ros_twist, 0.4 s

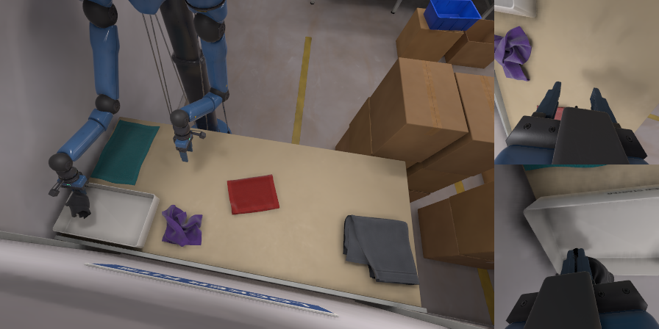R 692 -310 137, 31 -11 -95, -7 99 -13, 8. L 415 123 163, 26 0 -96, -96 0 -26, 58. Base. Camera 876 501 1186, -41 -7 -91, -18 98 0

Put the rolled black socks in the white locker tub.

right_twist: {linear: {x: 0.013, y: -0.011, z: -0.038}, angular: {x: 0.00, y: 0.00, z: 0.00}}
right_gripper: {position: 0.007}
left_twist: {linear: {x: 0.000, y: 0.000, z: 0.000}, angular: {x: 0.00, y: 0.00, z: 0.00}}
left_gripper: {position: 0.058}
cmd_vel: {linear: {x: 0.000, y: 0.000}, angular: {z: 0.000}}
